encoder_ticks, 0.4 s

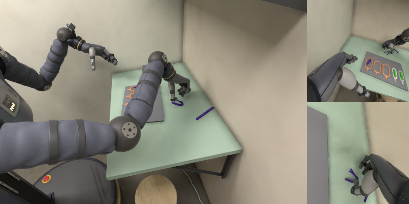R joints 61 6 -52 64 20 -86 15, 678 -88 16, -7 -40 -91, 94 27 -19, 22, tips 17 21 106, 17 73 108, 6 43 74, -10 40 66, -21 40 59. L joints 10 39 12 130 66 -86 53, 457 231 143, 3 -69 -72, -99 -14 9, 96, tips 15 12 123, 21 -106 124, 4 -106 125, -13 -107 122, -28 -104 102. Torso joints 476. Base. Camera 324 -533 491, 34 69 -65, 86 -51 -10
2737,2119,1459,2776,2277,1068,2218,22,17,21,106,17,73,108,6,43,74,-10,40,66,-21,40,59,2163,2489,2188,3524,2796,1067,2650,96,15,12,123,21,-106,124,4,-106,125,-13,-107,122,-28,-104,102,476,0,0,2048

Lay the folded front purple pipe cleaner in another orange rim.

2700,2196,1421,2929,2231,1111,2182,23,17,21,106,16,74,108,6,44,74,-10,41,65,-21,39,60,2163,2489,2188,3524,2796,1067,2651,96,15,12,123,21,-106,124,4,-106,125,-13,-107,122,-28,-104,102,476,0,0,2048
